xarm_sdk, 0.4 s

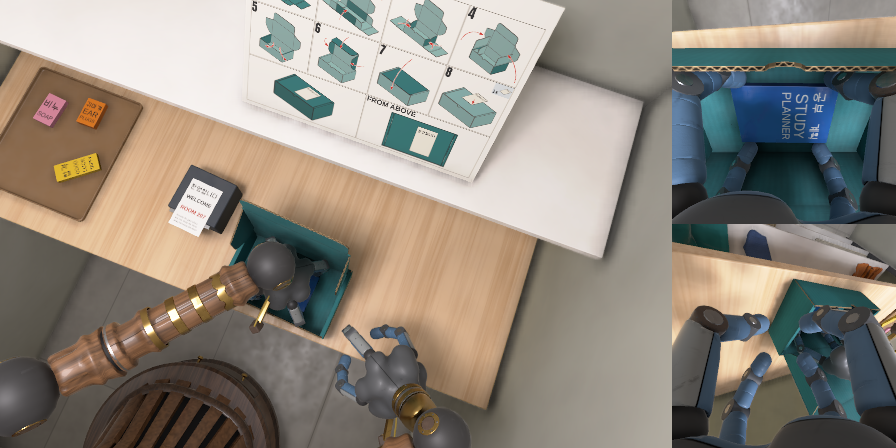R 531 -394 140, 27 49 -83, 40 73 56, 55, tips 0 -37 179, 38 0 178, 0 38 178, -37 0 179. L 605 -195 24, 0 0 -100, -66 75 0, 122, tips 0 72 179, 71 3 179, -2 -69 179, -71 0 179. Base. Camera 534 -343 1134, 21 8 -97, 35 -94 0
right.set_servo_cartesian([530.7, -394.5, 140.5, 146.1, 0.0, 151.1])
right.set_gripper_position(241)
right.move_thumb(0.0, -37.1, 178.6)
right.move_index(37.7, -0.2, 178.2)
right.move_middle(0.0, 37.8, 178.4)
right.move_ring(-37.3, 0.1, 178.6)
left.set_servo_cartesian([604.9, -195.3, 24.3, -180.0, 0.1, -138.6])
left.set_gripper_position(529)
left.move_thumb(0.0, 72.4, 178.9)
left.move_index(71.1, 2.5, 178.7)
left.move_middle(-1.6, -68.9, 179.0)
left.move_ring(-70.8, -0.3, 178.8)
base.move(0.0, 0.0, 0.0)

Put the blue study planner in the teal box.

right.set_servo_cartesian([530.6, -394.5, 140.5, 146.1, 0.0, 151.1])
right.set_gripper_position(243)
right.move_index(38.0, 0.1, 178.2)
right.move_middle(0.0, 37.7, 178.5)
right.move_ring(-37.7, -0.1, 178.6)
left.set_servo_cartesian([604.9, -195.6, 49.7, -180.0, 0.1, -138.6])
left.set_gripper_position(557)
left.move_thumb(0.0, 75.0, 178.9)
left.move_index(74.2, 1.4, 178.7)
left.move_middle(-0.6, -72.8, 179.0)
left.move_ring(-73.4, 0.8, 178.9)
base.move(0.2, 0.2, 0.0)
